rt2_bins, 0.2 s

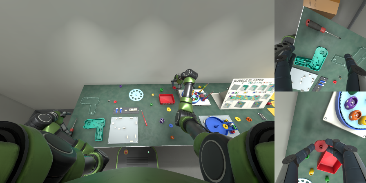R 670 -373 847, -1 -1 -100, -88 -48 1, 27, tips 0 -22 145, 12 21 147, -12 22 147. L 298 481 913, 1 0 -100, 94 34 1, 126, tips 0 75 145, 12 -74 147, -12 -74 147. Base. Head 0 54. Camera 106 0 1565, 58 0 -81, 0 -100 0

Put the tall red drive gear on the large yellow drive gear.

0 104 102 141 128 129 121 232 128 128 128 128 128 128 128 128 128 128 128 128 128 128 128 0 128 128 128 128 128 128 128 128 128 128 128 128 128 128
